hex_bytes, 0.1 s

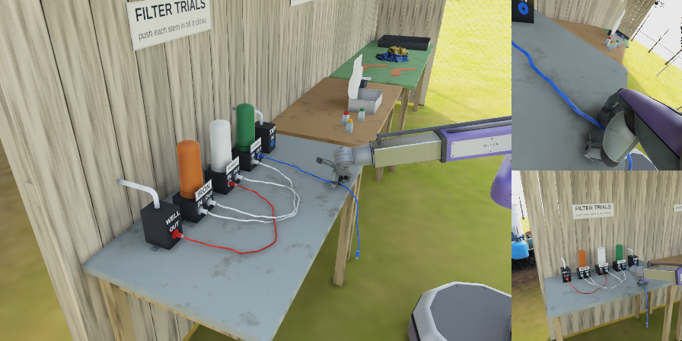R 321 841 1380, -15 99 8, 44 -1 90, 6, tips 18 30 103, 18 66 104, 7 35 83, -8 31 75, -18 32 67. Base. Camera 837, 0 48 88, 100 1 0

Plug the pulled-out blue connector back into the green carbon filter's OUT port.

800800800800800800F5B8008008008047E38078018027EA8027F87E2800800800800800800
